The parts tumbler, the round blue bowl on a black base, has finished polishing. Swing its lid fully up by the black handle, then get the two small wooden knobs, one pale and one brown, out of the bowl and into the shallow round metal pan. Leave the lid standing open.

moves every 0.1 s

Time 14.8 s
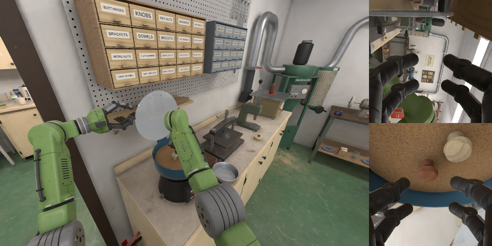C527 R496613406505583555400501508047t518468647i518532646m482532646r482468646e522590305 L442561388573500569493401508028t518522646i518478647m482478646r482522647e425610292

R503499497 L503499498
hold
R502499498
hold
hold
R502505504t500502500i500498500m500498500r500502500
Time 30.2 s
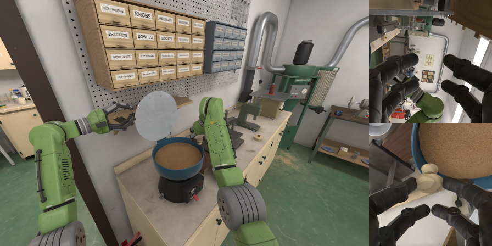C527 R522602407492583555401500487026t518479646i518521646m482508642r482491642e538593309 L443562388573500569493401508028t518522646i518478647m482478646r482522647e424611292

R554506506500508500500e523502503
R553511505500508500500
R551516505500508500500
R547525505500508499500
R543531504500508499500
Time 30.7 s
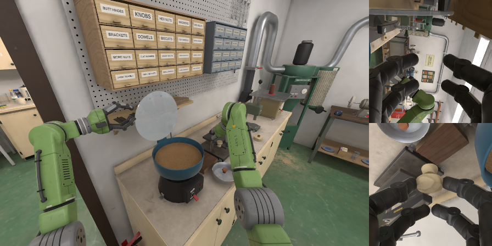C527 R549609411500583555400500501026t518479646i518521646m482508642r482491642e550598310 L442561388573500569493401508028t518522646i518478647m482478646r482522647e424611292

R535538503500508500500
R529544502500508500500
R521548501501508500500
R515550500501508499500
R508552499501507499500
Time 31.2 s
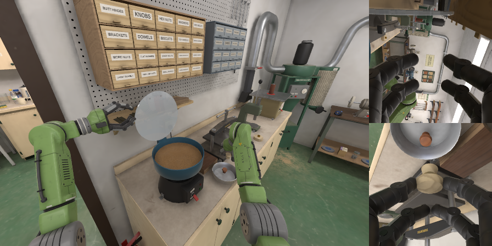C527 R564633412508583555401500516026t518479646i518521646m482508642r482491642e554611307 L442561388573500569493401508028t518522646i518478647m482478646r482522647e424611292

R504552499500506500500
R502554499500504500500
R501551499
R500542498
R500530498
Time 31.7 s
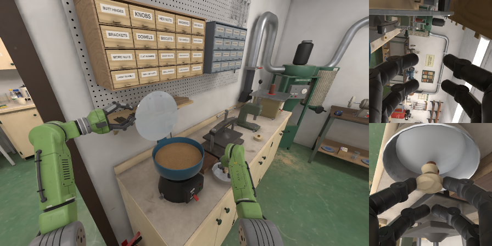C527 R565658413512583554402500521026t518479646i518521646m482508642r482491642e553623303 L443561388572500569493401508028t518522646i518478647m482478646r482522647e424611292

R500515498
R501504498
hold
hold
R500507501
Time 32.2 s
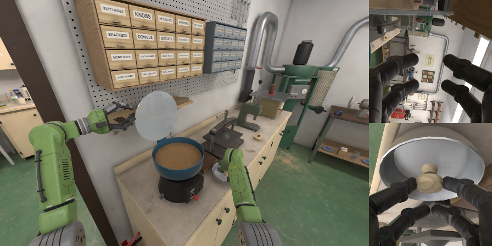C527 R565664412512583554402500521026t518479646i518521646m482508642r482491642e553625302 L443561388573500569493401508028t518522646i518478647m482478646r482522647e424611292

R501515503
R501520503
R501520503501501500500
R501515502
R500509500
